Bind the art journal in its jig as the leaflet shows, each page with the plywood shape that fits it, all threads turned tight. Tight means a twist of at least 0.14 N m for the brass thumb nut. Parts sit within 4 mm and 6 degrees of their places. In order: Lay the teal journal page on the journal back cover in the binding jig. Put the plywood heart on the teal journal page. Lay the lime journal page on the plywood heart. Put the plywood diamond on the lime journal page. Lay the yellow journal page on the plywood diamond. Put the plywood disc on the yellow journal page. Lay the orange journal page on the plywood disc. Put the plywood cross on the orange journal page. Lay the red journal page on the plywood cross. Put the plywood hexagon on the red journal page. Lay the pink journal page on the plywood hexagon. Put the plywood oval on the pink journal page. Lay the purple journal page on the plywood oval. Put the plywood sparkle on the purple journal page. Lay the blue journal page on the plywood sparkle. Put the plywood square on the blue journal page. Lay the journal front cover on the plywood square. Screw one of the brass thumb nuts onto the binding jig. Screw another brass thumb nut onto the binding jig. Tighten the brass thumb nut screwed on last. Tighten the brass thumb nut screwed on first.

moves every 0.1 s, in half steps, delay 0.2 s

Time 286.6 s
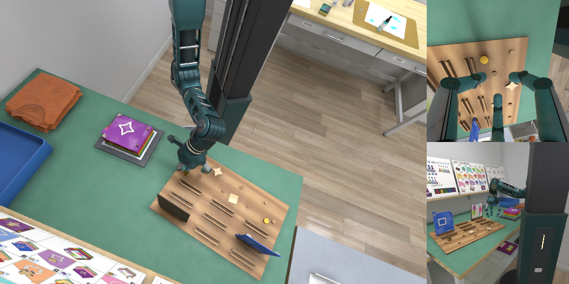C563 R516697320514599502587486547048t500468652i527516652m472516653e497653386

R576526498495468515500
R559524499497474511500
R540518499497480510500
R521510500496488505500
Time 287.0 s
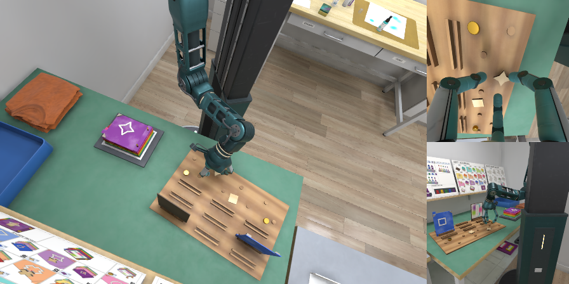C563 R532703319503600501576497565048t500468652i527516652m472516653e503652382

R510506501499494502500
R504502501500498500500
hold
hold
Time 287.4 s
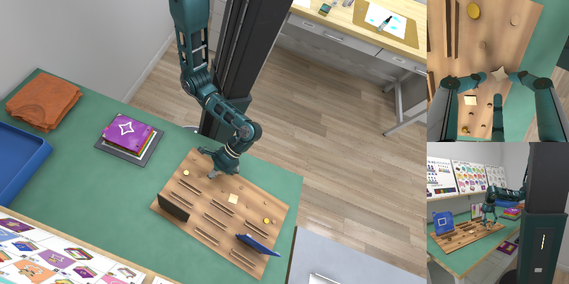C563 R535704319500600500572500569048t500468652i527516652m472516653e505651381

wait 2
R499516498
R499532496500498500500
R499536498
R500532500t500502500i498499500m503498500
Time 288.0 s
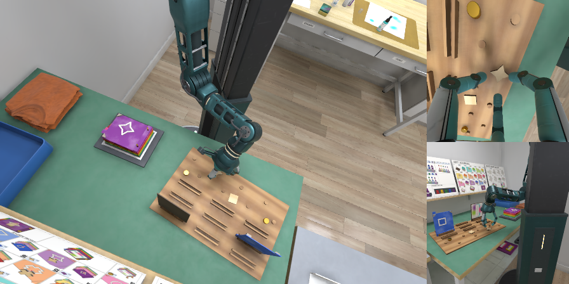C563 R535707319500600500572500569048t500468652i527516652m472516653e505651381

R500526500t500504500i496498500m505497500
R500520500t500504500
R500512500t500504500i496498500m505497500
Rt500504500i496498500m505497500
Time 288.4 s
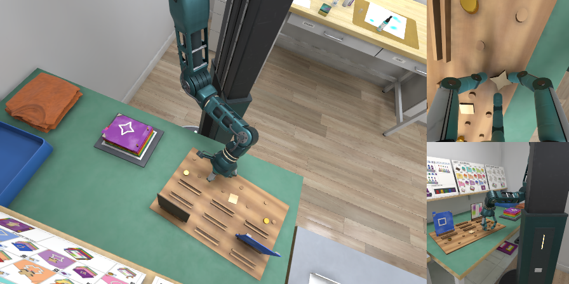C563 R535713319500600500571500570042t500470652i525514652m475514653e505651381

Rt500504500m505497500
Rt500502499i497498499m503498498
Rt500505498i493496497m507496496
Rt500508497i489493495m511494494
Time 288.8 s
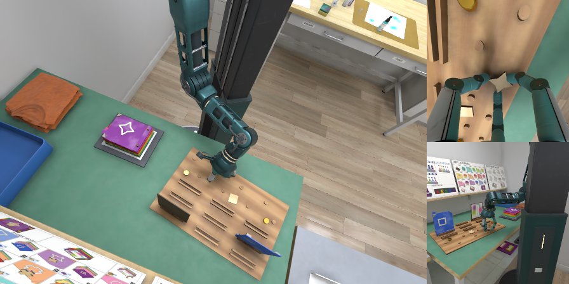C563 R535714319500600500571500570036t500473653i523513653m478513653e505651381

hold
R500498500i494497498m505497499
R497492497t500502500i499499500m499501502
R489486495i500500501m496502503
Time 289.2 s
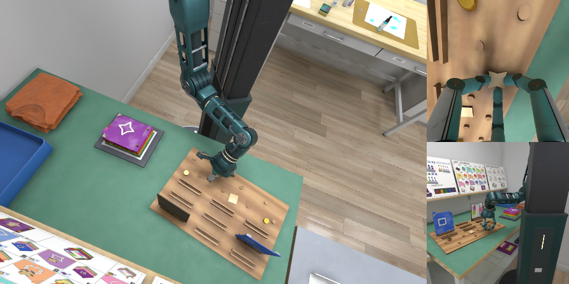C563 R535714319500600500571500570022t500477651i518510650m488507648e505651381

R477490487
R469498484t500503499i497498499m500500501
R475508486
R487514494i497498499
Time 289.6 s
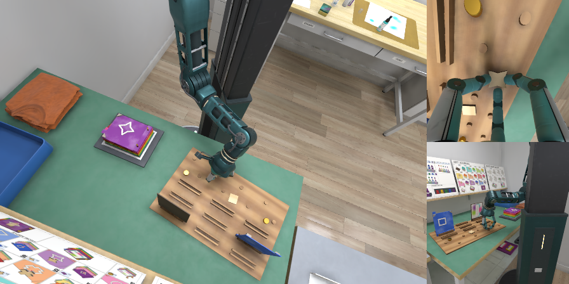C563 R532712317500600500571500570025t500477652i519511652m485509651e504652381

R497512497t500501500i499500500m499500500
Rt500499500i501501500
Rt500498500i502501500m498501500
Rt500498500i502501500m497502500
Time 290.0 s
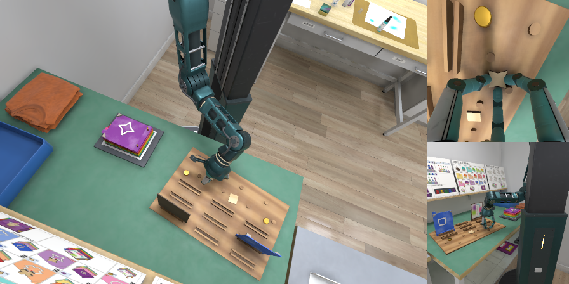C563 R529714315500600500571500570024t500477652i519511652m486508651e503652381

Rt500497500i502501500m497502500
Rt500493500i506504500m490506501
Ri506504500m490506501
Rm492505501
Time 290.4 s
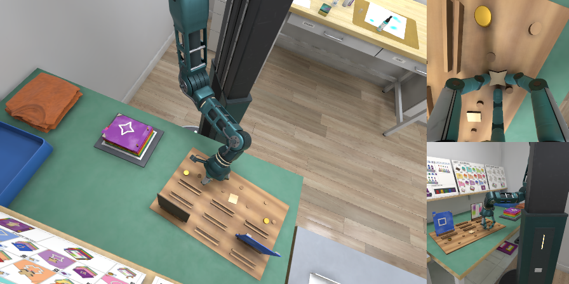C563 R529714315500600500571500570031t500474652i521512652m483510651e503652381

Rt500498501i503502501
Rm498501501
hold
Rm499501500
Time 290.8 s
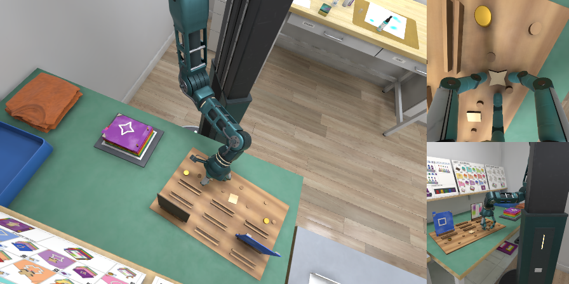C563 R529714315500600500571500570046t500468652i527516652m473515652e503652381

hold
hold
R500486500
R500474500500502500500
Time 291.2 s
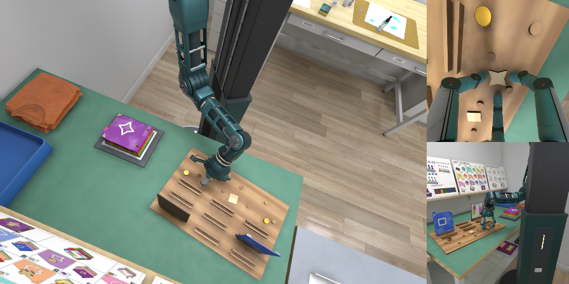C563 R529714315500600500571500570048t500467653i528516653m472516652e503652381

R498474501500508500500
R494480500500514500500
R490482499500522500500
R486484498500528500500
